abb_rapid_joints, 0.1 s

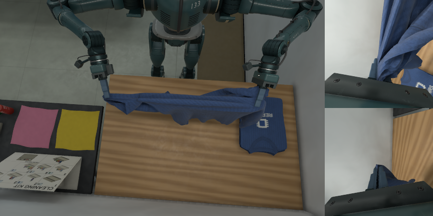R joints 101 74 -79 122 -113 58 -48, 527 -272 1281, 85 21 -49, -48 -11 -87, 3. L joints 119 79 -99 122 65 -56 -43, 523 319 1275, 86 -10 -49, -49 4 -87, 6. Torso joints 493. Base. Camera 731 -31 2018, -22 -2 -98, -7 100 -1
T_ROB_R: MoveAbsJ [101.2,73.9,-79.1,121.5,-113.3,57.8,-47.7], vmax, fine, tool0;
T_ROB_R: g_MoveTo 2.6;
T_ROB_L: MoveAbsJ [118.6,78.9,-98.9,121.7,65.5,-55.9,-43.4], vmax, fine, tool0;
T_ROB_L: g_MoveTo 6.1;
Set_torso [492.8];
Set_base [0.0,0.0,0.0];

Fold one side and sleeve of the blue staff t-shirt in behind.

T_ROB_R: MoveAbsJ [102.5,73.6,-76.3,118.2,-115.0,56.6,-48.5], vmax, fine, tool0;
T_ROB_R: g_MoveTo 0.0;
T_ROB_L: MoveAbsJ [119.4,76.9,-96.0,118.4,64.5,-53.7,-44.3], vmax, fine, tool0;
T_ROB_L: g_MoveTo 5.4;
